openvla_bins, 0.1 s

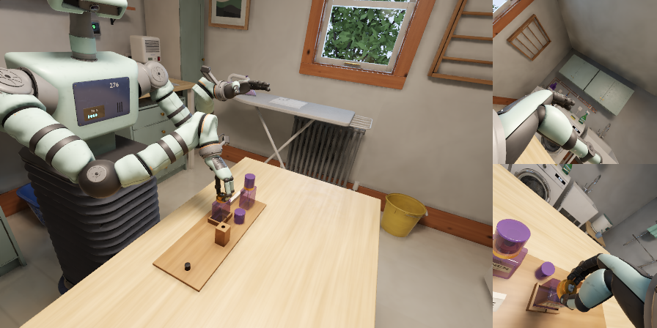R -69 89 720, -10 89 45, 59 41 -70, 23, tips 12 20 105, 20 55 105, 6 57 105. L 18 -222 737, 42 39 -82, -90 29 -32, 81, tips 13 10 103, 18 -89 104, 3 -89 105. Camera 518, 10 -88 -46

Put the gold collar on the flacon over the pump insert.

128 128 129 130 114 121 87 128 128 128 128 129 128 128 128 128 128 128 128 128 128 128 255 128 128 128 128 128 128 128 128 128
